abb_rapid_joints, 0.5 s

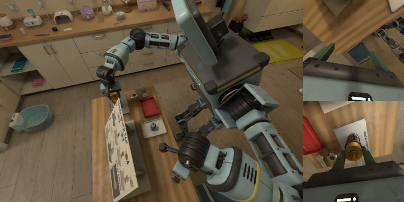R joints 127 24 -106 73 -79 82 -40, 607 -158 125, 0 -1 -100, 100 -4 0, 49. L joints 145 77 -98 123 106 -103 -4, 382 371 239, 0 0 -100, -78 -63 0, 110. Torso joints 397. Base. Camera 515 458 825, -15 -59 -80, -96 28 -3
T_ROB_R: MoveAbsJ [127.2,23.7,-105.8,73.3,-78.7,81.8,-39.9], vmax, fine, tool0;
T_ROB_R: g_MoveTo 48.5;
T_ROB_L: MoveAbsJ [145.3,77.1,-98.2,122.9,105.8,-102.5,-4.0], vmax, fine, tool0;
T_ROB_L: g_MoveTo 110.0;
Set_torso [397.4];
Set_base [0.0,0.0,0.0];

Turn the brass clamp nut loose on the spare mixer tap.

T_ROB_R: MoveAbsJ [125.5,24.2,-102.5,73.4,-80.6,83.7,-106.9], vmax, fine, tool0;
T_ROB_R: g_MoveTo 37.4;
T_ROB_L: MoveAbsJ [145.4,77.2,-98.1,122.9,105.9,-102.6,-4.0], vmax, fine, tool0;
Set_base [-0.1,0.0,0.0];
